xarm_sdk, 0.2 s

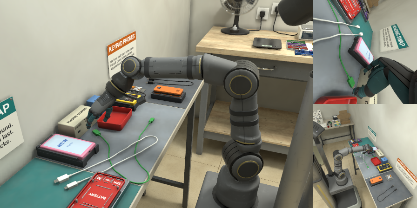R 514 81 904, 37 -18 -91, 44 90 0, 33, tips 13 8 105, 13 70 106, 6 37 62. Base. Camera 68 742 1377, 31 -83 -46, -94 -35 0
arm.set_servo_cartesian([513.9, 81.4, 903.9, 179.9, 24.4, 154.0])
arm.set_gripper_position(345)
arm.move_thumb(12.7, 8.2, 104.5)
arm.move_index(12.8, 70.2, 105.5)
arm.move_middle(5.7, 36.8, 62.0)
base.move(0.0, 0.0, 0.0)

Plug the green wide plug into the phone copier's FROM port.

arm.set_servo_cartesian([516.2, 80.3, 904.4, 179.5, 26.7, 147.5])
arm.move_thumb(12.8, 8.3, 104.5)
arm.move_index(12.9, 69.9, 105.4)
arm.move_middle(5.7, 36.8, 62.1)
base.move(0.0, -0.1, 0.0)
